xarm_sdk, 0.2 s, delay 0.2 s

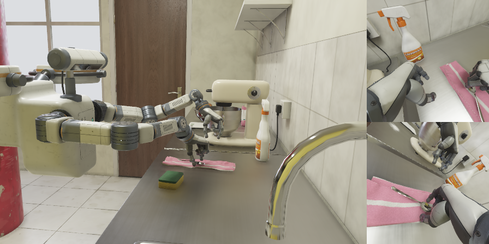R 525 116 936, 17 10 -98, 52 84 18, 22, tips 15 21 125, 15 73 125, 6 44 72, -10 41 63, -22 40 57. L 581 268 1008, -6 -44 -90, -99 11 1, 24, tips 15 -19 124, 15 -74 125, 6 -43 74, -10 -40 66, -21 -39 60. Camera 610 -1075 1333, -12 97 -19, 99 13 2
right.set_servo_cartesian([525.2, 115.9, 936.2, 169.8, 4.9, 147.4])
right.set_gripper_position(195)
right.move_thumb(15.1, 21.1, 124.5)
right.move_index(15.3, 72.6, 125.1)
right.move_middle(6.4, 43.8, 72.4)
right.move_ring(-9.9, 41.2, 63.2)
right.move_little(-21.7, 39.8, 56.6)
left.set_servo_cartesian([580.6, 268.4, 1007.8, 179.0, -26.3, -96.0])
left.set_gripper_position(217)
left.move_thumb(15.1, -19.3, 124.5)
left.move_index(15.3, -74.4, 125.0)
left.move_middle(6.1, -43.1, 74.1)
left.move_ring(-9.6, -40.4, 65.9)
left.move_little(-21.4, -38.9, 59.9)

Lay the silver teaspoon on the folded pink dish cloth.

right.set_servo_cartesian([523.5, 111.0, 980.2, 169.8, 4.9, 147.4])
right.set_gripper_position(300)
right.move_thumb(15.1, 12.0, 124.5)
right.move_index(15.3, 81.7, 125.2)
right.move_middle(6.4, 43.8, 74.4)
right.move_ring(-9.9, 40.2, 65.5)
right.move_little(-21.8, 39.8, 59.1)
left.set_gripper_position(218)
left.move_thumb(14.6, -19.0, 123.7)
left.move_index(15.3, -74.5, 125.0)
left.move_middle(6.0, -43.2, 73.4)
left.move_ring(-9.7, -40.4, 65.9)
left.move_little(-21.2, -38.9, 60.0)
